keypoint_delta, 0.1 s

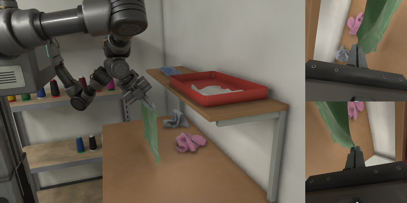R -25 286 848, 54 82 21, 82 -57 11, 2. L -80 291 1088, 63 77 -4, -74 60 -30, 2. Base. Camera 592, -2 30 95, 100 7 0

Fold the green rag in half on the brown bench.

R500500500503497501496502500 L500500500496503499503497502
